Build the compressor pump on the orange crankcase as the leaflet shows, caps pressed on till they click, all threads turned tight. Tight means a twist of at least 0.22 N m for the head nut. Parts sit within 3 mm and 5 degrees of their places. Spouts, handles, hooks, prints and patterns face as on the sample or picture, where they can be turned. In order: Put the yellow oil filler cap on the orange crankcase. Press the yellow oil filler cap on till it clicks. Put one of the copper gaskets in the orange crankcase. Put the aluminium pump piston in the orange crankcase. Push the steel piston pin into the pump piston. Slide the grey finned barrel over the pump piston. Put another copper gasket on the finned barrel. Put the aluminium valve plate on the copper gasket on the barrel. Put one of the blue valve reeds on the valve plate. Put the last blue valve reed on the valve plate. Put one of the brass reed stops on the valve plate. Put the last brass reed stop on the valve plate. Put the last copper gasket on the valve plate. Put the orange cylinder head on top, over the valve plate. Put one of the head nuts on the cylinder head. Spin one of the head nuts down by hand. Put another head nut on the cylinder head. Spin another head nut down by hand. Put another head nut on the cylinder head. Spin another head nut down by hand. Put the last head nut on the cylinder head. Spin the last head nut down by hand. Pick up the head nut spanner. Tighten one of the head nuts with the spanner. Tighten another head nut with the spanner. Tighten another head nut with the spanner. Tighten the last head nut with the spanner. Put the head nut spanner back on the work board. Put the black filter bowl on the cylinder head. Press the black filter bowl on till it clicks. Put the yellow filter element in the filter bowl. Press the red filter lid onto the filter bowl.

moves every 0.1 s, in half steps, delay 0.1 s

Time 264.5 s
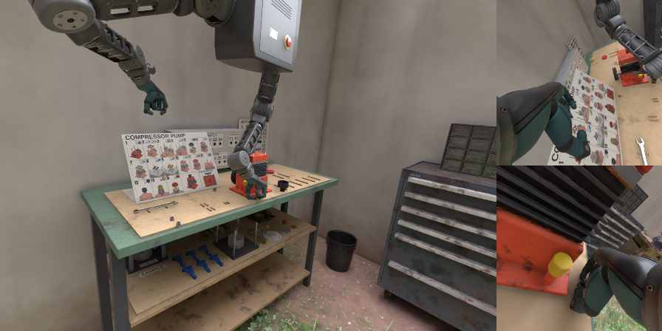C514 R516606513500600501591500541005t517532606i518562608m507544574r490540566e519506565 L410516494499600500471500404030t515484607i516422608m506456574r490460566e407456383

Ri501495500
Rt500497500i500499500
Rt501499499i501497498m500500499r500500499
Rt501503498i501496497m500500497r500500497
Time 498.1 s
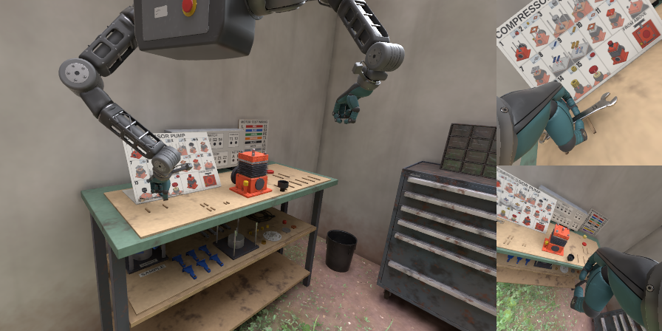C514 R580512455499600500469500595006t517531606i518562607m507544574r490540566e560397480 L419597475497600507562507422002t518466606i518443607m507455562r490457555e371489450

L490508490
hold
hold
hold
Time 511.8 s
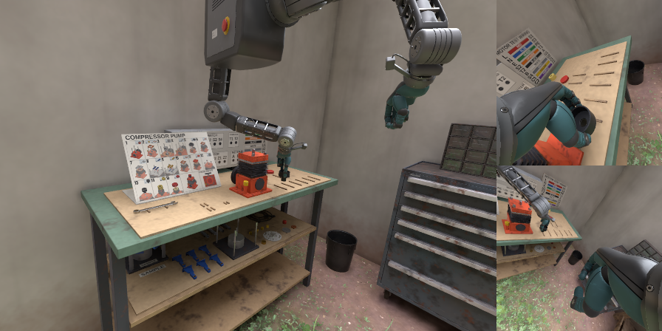C514 R603512424500600501521499598006t517531606i518562607m507544574r490540566e599397456 L550581548499600501497501400049t515485624i523421625m506422625r490458556e464509543

hold
L498488500
L492474500500498500500
L486452500e484496512
L482432498500496500500e478496513
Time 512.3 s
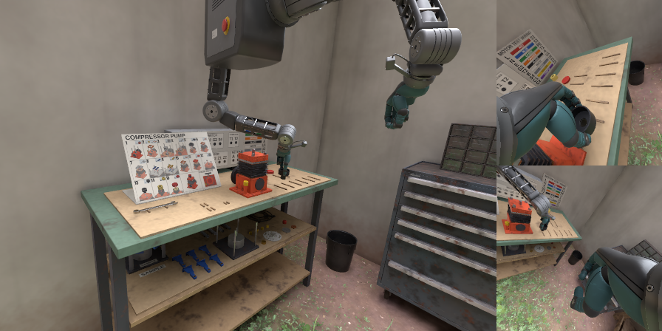C514 R603512424500600501521499598006t517531606i518562607m507544574r490540566e599397456 L549577548499600501497501400049t515485624i523421625m506422625r490458556e463509543

L480420497500496500500
L476416497500494502500
L476414497
L478414497500496500500e480496489
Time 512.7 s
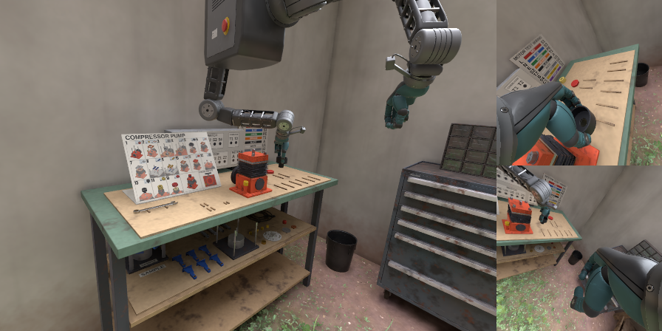C514 R603512424499600501521499598006t517531606i518562607m507544574r490540566e599398456 L545561548499600501501501400049t515485624i523421625m506422625r490458556e458508545

L478416497502496500500e477498467
L476414497502494500500e477500443
L468414495500494500500e472498431
L456418493500492500500e469494447
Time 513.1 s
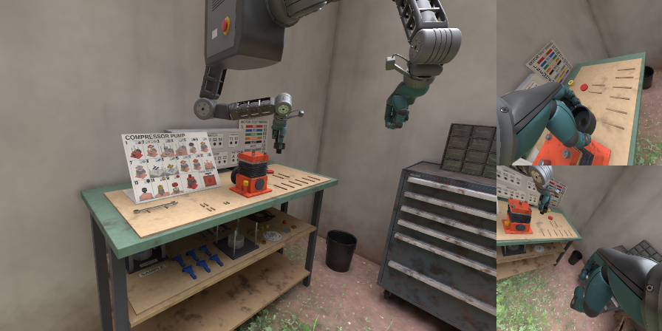C514 R603512424500600501521499598006t517531606i518562607m507544574r490540566e599398456 L540543547499600502504502400049t515485624i523421625m506422625r490458556e453507540

L430436488502486500500e451484471
L410458484502482500500e427470466
L397486479500480500500e403454453
L401508479500482498500e399442443
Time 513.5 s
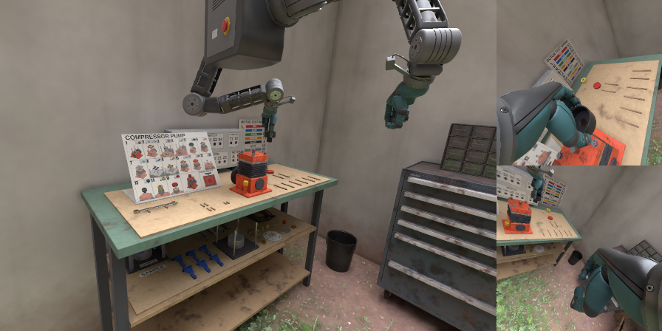C514 R603512424499600501521499598006t517531606i518562607m507544574r490540566e599397456 L525532544500600502514502401049t515485624i523421625m506422625r490458556e443504531

L420532484500484498500e415444450
L444542489500490500500e443456468
L474532495502494500500
L490514500
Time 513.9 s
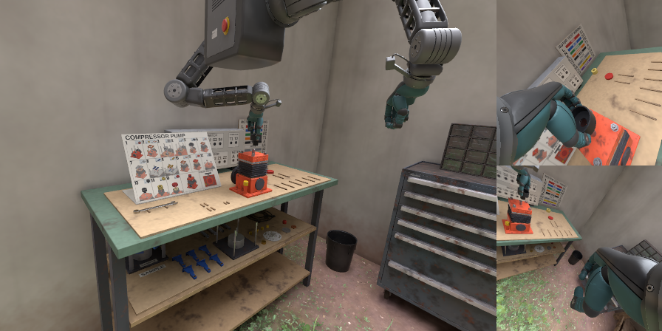C514 R603512424500600501521499598006t517531606i518562607m507544574r490540566e599398456 L510538541500600502523502403049t515485624i523421625m506422625r490458556e426493521

L500502500500500500500
hold
hold
L500502498498500498500
L498504496
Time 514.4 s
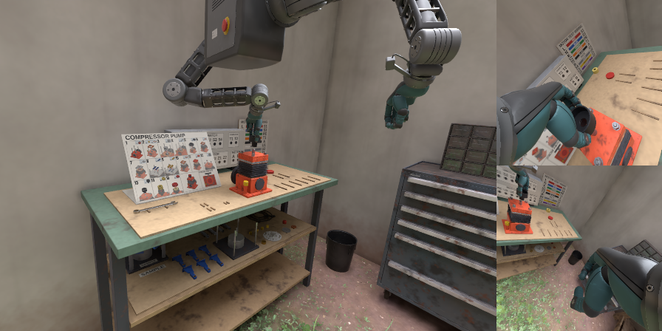C514 R603512424500600501521499598006t517531606i518562607m507544574r490540566e599397456 L510538541500600502523502403049t515485624i523421625m506422625r490458556e424492521

L496506498498500498500
L498508498
L500508500
L500508500
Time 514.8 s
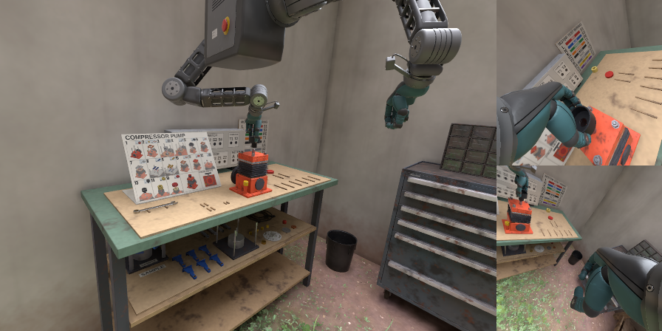C514 R603512424500600501521499598006t517531606i518562607m507544574r490540566e599397456 L509540541502600501523501403049t515485624i523421625m506422625r490458556e423492521

L500508500
L500510500
L500510500
L500512500
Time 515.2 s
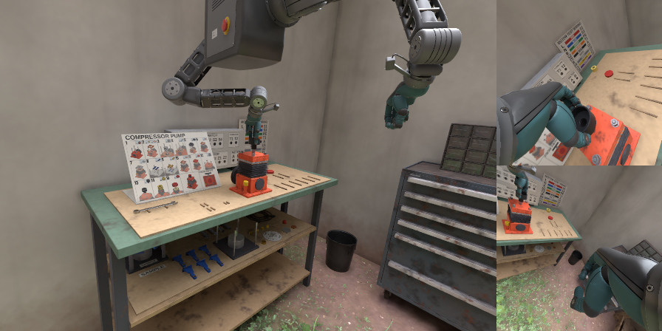C514 R603512424500600501521499598006t517531606i518562607m507544574r490540566e599397456 L509541541502600501523501403049t515485624i523421625m506422625r490458556e423492521

L500516500
L500518500
L500518500
L500516500
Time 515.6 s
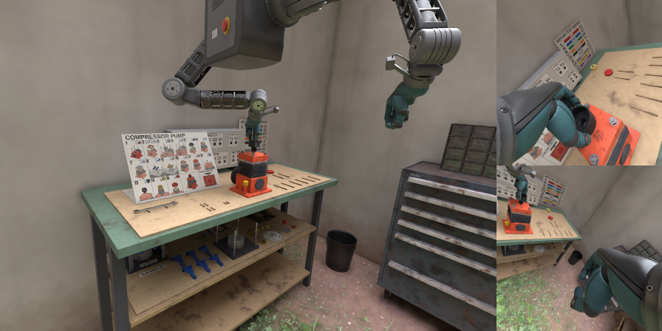C514 R603512424500600501521499598006t517531606i518562607m507544574r490540566e599397456 L509544541502600501523501403049t515485624i523421625m506421625r490458556e423492521

L500512500
hold
hold
L500504500t502475495i499513498m500512498r500499500
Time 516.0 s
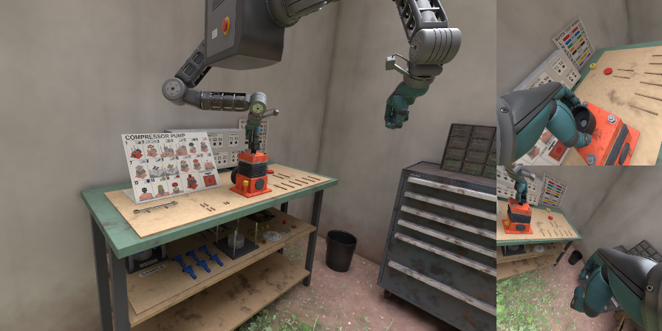C514 R603512424500600501521499598006t517531606i518562607m507544574r490540566e599397456 L509547541502600501523501403049t515485624i523421625m506422625r490458556e423492521

L500510500t503464490i499518497m499517496
L500514500t503463489i499519496m499518495
L500516500t504461488i498520496m500519495
L500516500
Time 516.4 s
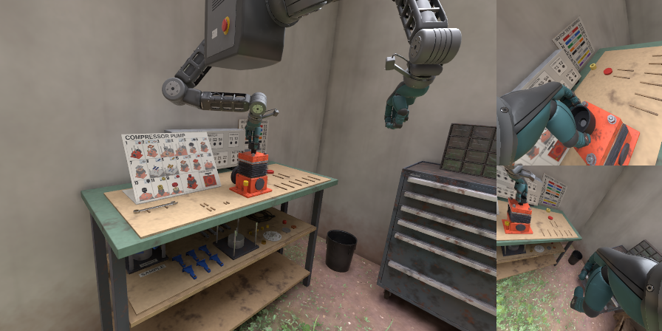C514 R603512424500600501521499598006t517531606i518562607m507544574r490540566e599397456 L509547541502600501523501403048t515485624i524422625m506423625r490457556e424492521

L500516498
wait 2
L500510498
L500504498
L500498498
L500494498
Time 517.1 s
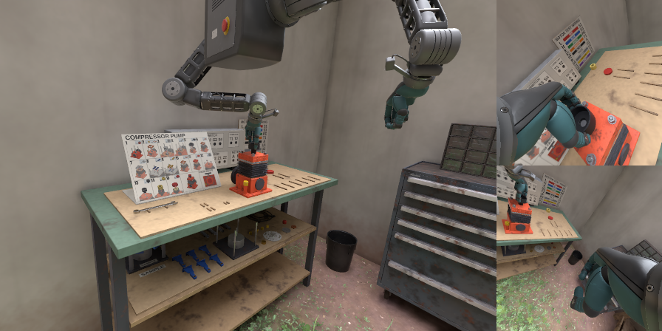C514 R603512424500600501521499598006t517531606i518562607m507544574r490540566e599398456 L509547541502600501523501403048t515485624i524422625m506422625r490457556e424492521

L500494500
hold
hold
hold
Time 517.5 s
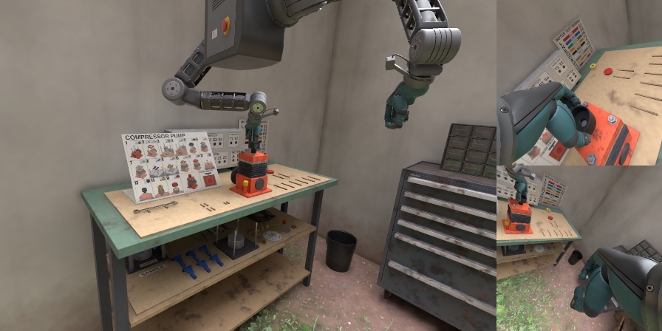C514 R603512424500600501521499598006t517531606i518562607m507544574r490540566e599397456 L509546541502600501523501403048t515485624i524422625m506422625r490457556e423492521

L500504500
L500506500
hold
hold
Lt502470493i499515497m499515496
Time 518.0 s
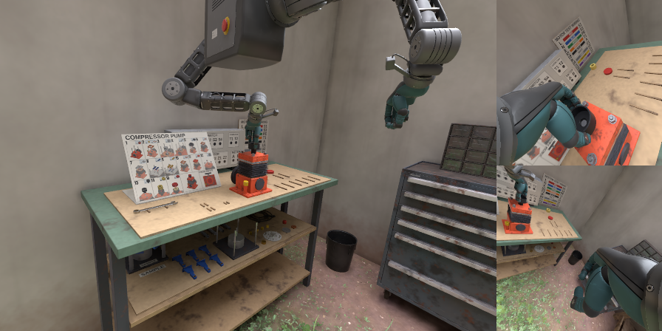C514 R603512424500600501521499598006t517531606i518562607m507544574r490540566e599397456 L509547541502600501523501403048t515485624i524422625m506422625r490457556e423492521

Lt500490499i500505500m500505499
Lt500501500i500499500m500499500
Lt500503500i500497500m500497500
Lt500504500i500495500m500495500
Lt500506500i500493500m500494500r500502504
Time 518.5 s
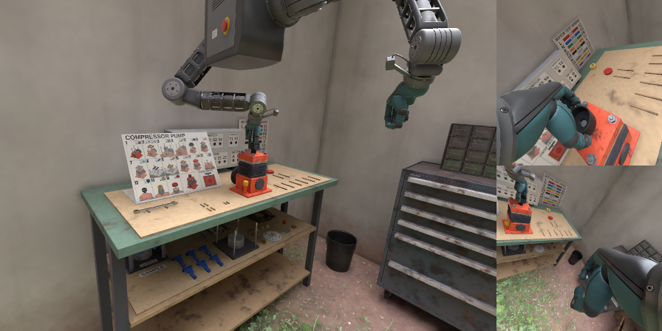C514 R603512424500600501521499598006t517531606i518562607m507544574r490540566e599397456 L509547541502600501523501403055t515489624i524419625m506419625r490457556e423492521

Lt500503500i500497500m500497500r500501505
Lt501500500i499500500r500501505
L500498500t500498500m500501500r500501506
L500484500e500500506
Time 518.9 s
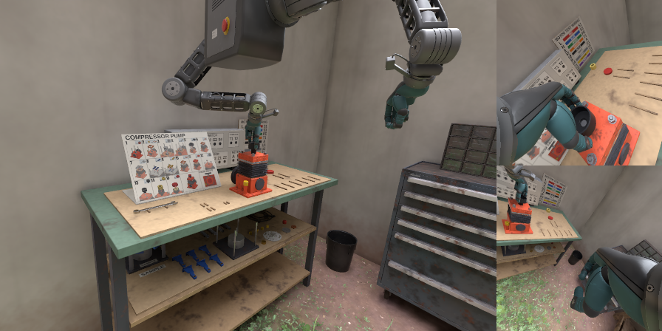C514 R603512424500600501521499598006t517531606i518562607m507544574r490540566e599397456 L509547541502600501523501403060t515491624i523416625m506416625r490459562e423492521

L500470498t500499500i500501500r500501504e498500504
L502466494e500500498
L504472484e504502492
L507482472
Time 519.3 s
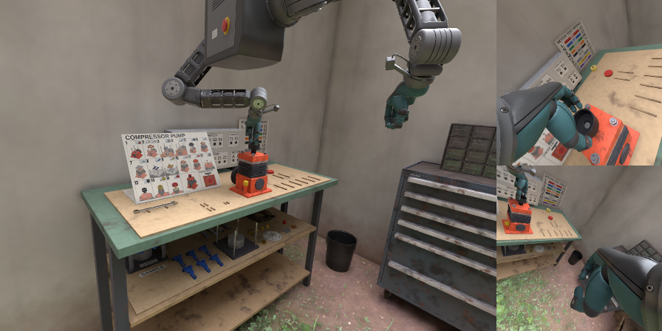C514 R603512424500600501521499598006t517531606i518562607m507544574r490540566e599397456 L510541539502600501523501403059t515490624i523417625m506416625r490460566e424492521

L509494464
L509504460
L509510466
L505520478
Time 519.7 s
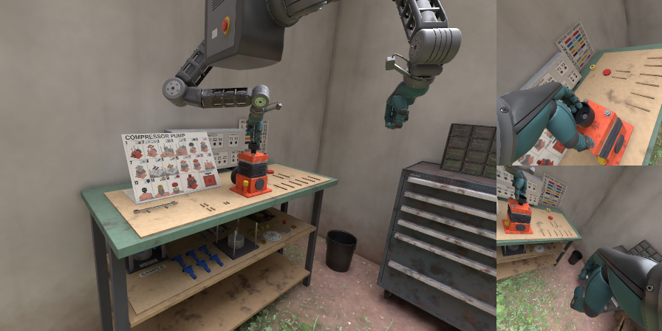C514 R603512424500600501521499598006t517531606i518562607m507544574r490540566e599397456 L511540533502600501523501403059t515490624i523417625m506416625r490460566e425492518

L502532492
L500536500
L500532502
L500528500
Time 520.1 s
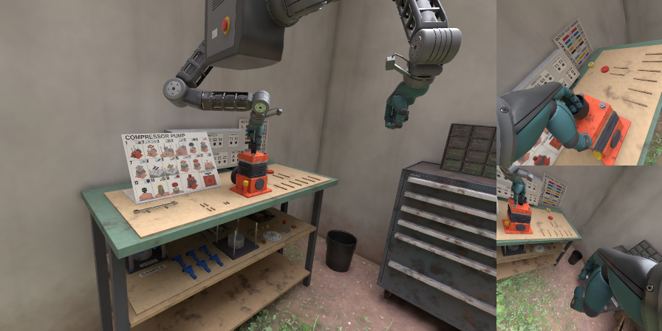C514 R603512424500600501521499598006t517531606i518562607m507544574r490540566e599397456 L512546531502600501523501403058t515490624i523417625m506417625r490460566e426493517

L498532498
L498532496
Li501498501m501497502
Li501497501m501496503
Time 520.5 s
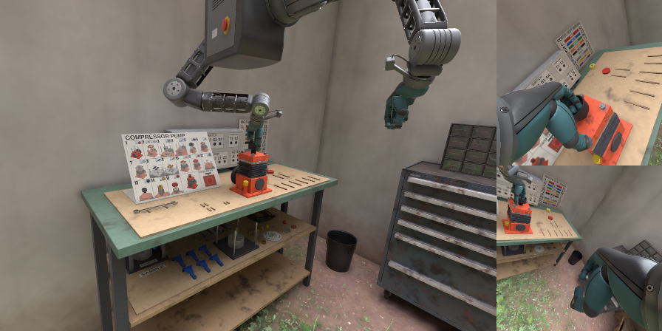C514 R603512424500600501521499598006t517531606i518562607m507544574r490540566e599398456 L512547532502600505524504403056t515490624i523419625m506419623r490460566e427493516

Lm501495503
Li501496501
Lm502494504
L500530494
Li502496501m502494504
L500530496i501495501m502493504
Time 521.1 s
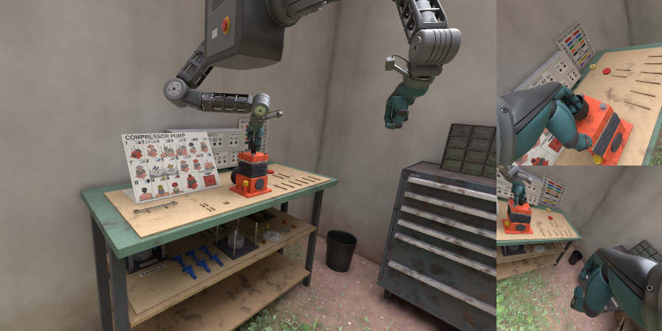C514 R603512424500600501521499598006t517531606i518562607m507544574r490540566e599398456 L512547532501600506524505403056t515490624i523418625m506419624r490460566e427493516

hold
Li501495501m502493504
Lm502492505
L500526498
L500518498i501494501e494500512
L500506498m502491505e492498512
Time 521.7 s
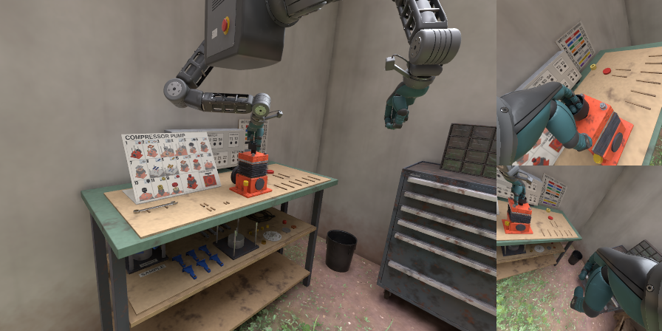C514 R603512424500600501521499598006t517531606i518562607m507544574r490540566e599398456 L512547532501600505524505403057t515490624i524417626m506418625r490460566e427493516

L500490498e492496508
L500476498i500503499
L500466504i499504499m500494500
L496468512m499504497
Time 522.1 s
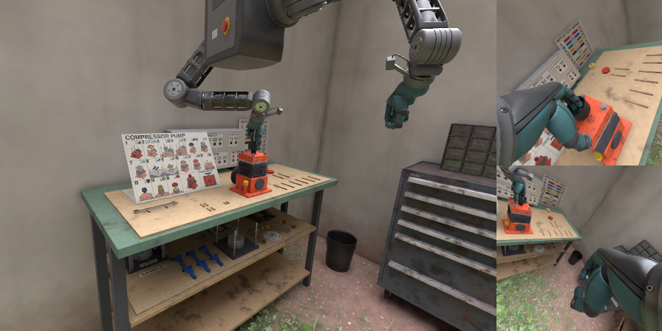C514 R603512424500600501521499598006t517531606i518562607m507544574r490540566e599397456 L512543531501600502523502403062t515490624i524415626m508409629r490460566e426493517

L493480524m498507497
L491492534i500501500m499506497
L491500538
L493506534
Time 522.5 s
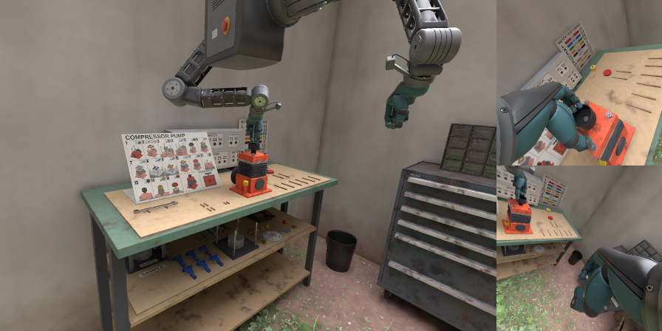C514 R603512424500600501521499598006t517531606i518562607m507544574r490540566e599397456 L510540536502600501523501403058t515490624i524416625m506416626r490460566e425492518

L495508526
L498516514
L498524506
L498530500e500502508
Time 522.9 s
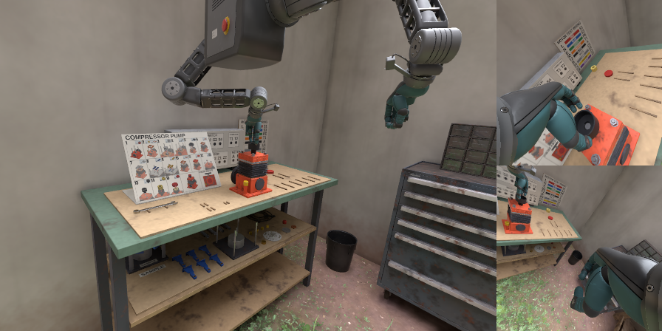C514 R603512424500600501521499598006t517531606i518562607m507544574r490540566e599397456 L509542541502600501523501403058t515490624i524417625m506417625r490460566e423491521

L500530500
L500520500
hold
hold
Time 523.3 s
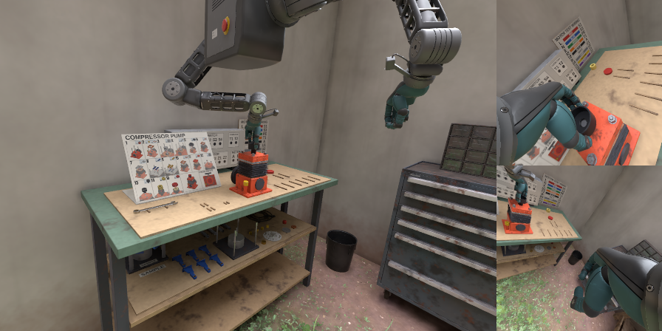C514 R603512424500600501521499598006t517531606i518562607m507544574r490540566e599397456 L509547541502600501523501403058t515490624i524417625m506417625r490460566e423492522

hold
Lt500495500i500505500m500505500
hold
Li500505500m500505500
Lt500499500i500501500m499500500
Lt501490499i499505499m500504499r500500499
Lt501480497i499509499m500509498r500500497
Lt502474495i499513498m500512497
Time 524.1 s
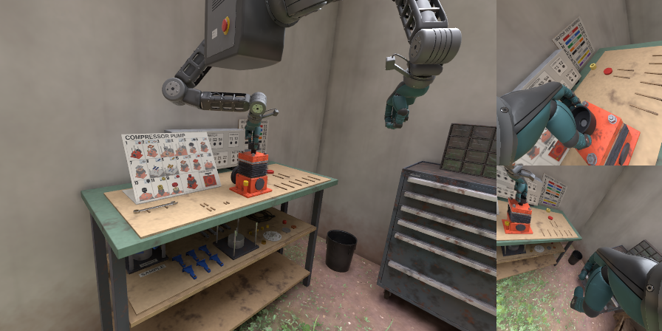C514 R603512424500600501521499598006t517531606i518562607m507544574r490540566e599397456 L509547541502600501523501403051t515487624i524420625m506420625r490460566e423492522

Lr500500497
Lt502474495i499515498m500514497r500500497
hold
Lr500500497
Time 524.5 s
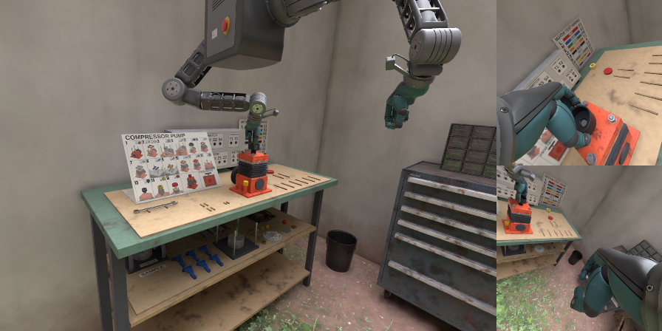C514 R603512424500600501521499598006t517531606i518562607m507544574r490540566e599397456 L509547541502600501523501403048t515485624i524422625m506422625r490460561e423492522

L502498500t502473494i498514498m499513497
L502496500r500499497
hold
L500496500
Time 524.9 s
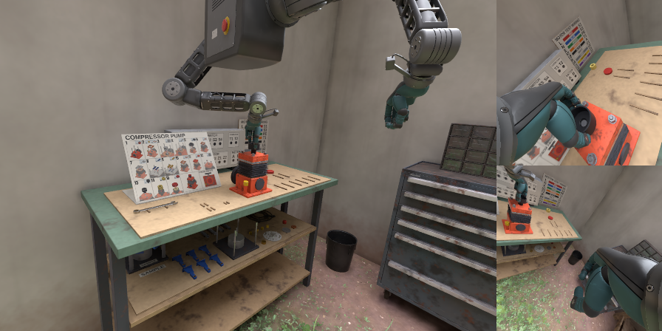C514 R603512424500600501521499598006t517531606i518562607m507544574r490540566e599397456 L509547541502600501523501403048t515485624i524422625m506422625r490459558e423492522

Lr500499498
hold
Lt502480497i499511499m500510498r500499499
Lt501493499i500504499m500503499r500500501
Lt500501500i500499500m500499500r500501501
Lt500503500i500497500m500497500r500501501
Lt500505500i500495500m500495500
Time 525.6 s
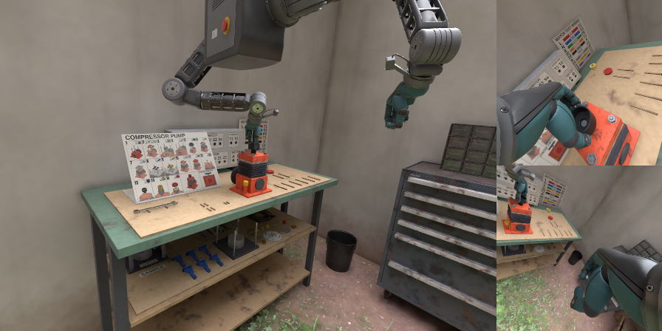C514 R603512424500600501521499598006t517531606i518562607m507544574r490540566e599397456 L509547541502600501523501403053t514488624i524420626m506420625r490458557e423492522

Li500495500m500495500r500501504
Li500498500m500498500r500501505
Lt501500500r500501506
L500498500i500501500r500500505
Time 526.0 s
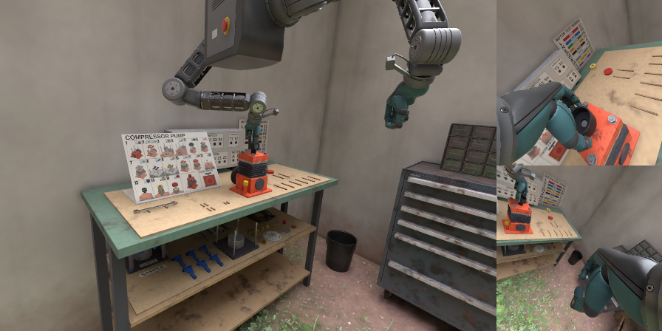C514 R603512424500600501521499598006t517531606i518562607m507544574r490540566e599397456 L509546541502600501523501403060t515491624i524416626m506416625r490460561e423492522

L500490500r500500504
L500480500t500499500m501500500
L500468500
L500458500
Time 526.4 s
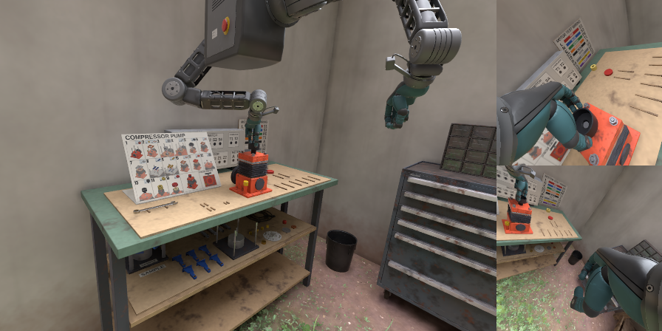C514 R603512424500600501521499598006t517531606i518562607m507544574r490540566e599397456 L509544541502600501523501403059t515490624i524416626m506416625r490460566e423492521

L500462500
L500472500
L500484500
hold
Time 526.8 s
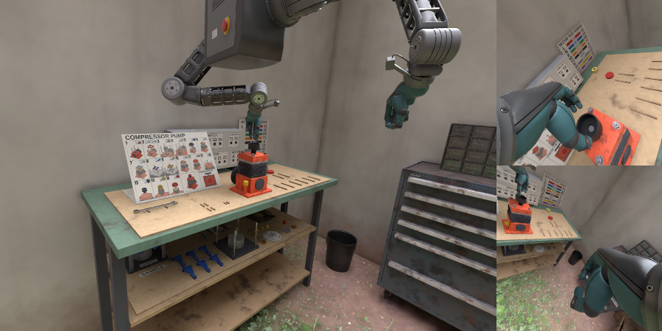C514 R603512424500600501521499598006t517531606i518562607m507544574r490540566e599397456 L509537541502600501523501403059t515490624i524416626m507416625r490460566e423491521

hold
hold
B501500504
B505501513
B510502528
